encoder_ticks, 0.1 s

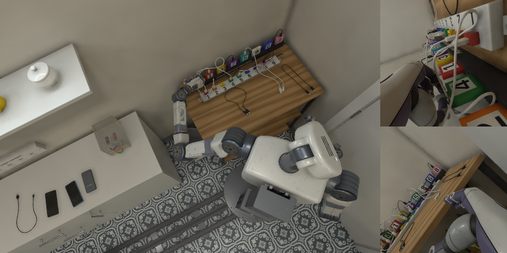R joints -14 16 -6 95 116 -49 -15, 416 -87 842, -3 100 2, 100 3 2, 96, tips 15 -12 123, 21 106 124, 4 106 125, -13 107 122, -28 104 102. L joints -28 42 43 95 104 -46 -134, 441 610 927, 80 43 -42, -47 88 1, 1, tips 14 -35 106, 18 -57 109, 6 -45 63, -10 -43 56, -22 -42 51. Torso joints 722. Base. Camera -201 157 2256, 23 25 -94, 42 -90 -13
1889,2230,1983,3128,3364,1487,1872,96,15,-12,123,21,106,124,4,106,125,-13,107,122,-28,104,102,1725,2521,2543,3127,3227,1522,522,1,14,-35,106,18,-57,109,6,-45,63,-10,-43,56,-22,-42,51,722,0,0,2048

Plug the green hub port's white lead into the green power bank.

1889,2230,1983,3128,3363,1488,1873,96,15,-12,123,21,106,124,4,106,125,-13,107,122,-28,104,102,1721,2523,2545,3131,3223,1522,530,0,18,-34,105,19,-59,106,6,-43,70,-10,-41,60,-22,-40,55,722,0,0,2048
